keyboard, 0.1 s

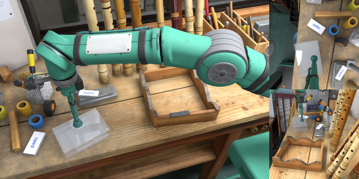R -191 676 479, 0 100 0, -55 0 84, 0. Camera 1572, 0 73 69, 100 0 0

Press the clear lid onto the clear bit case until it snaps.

-
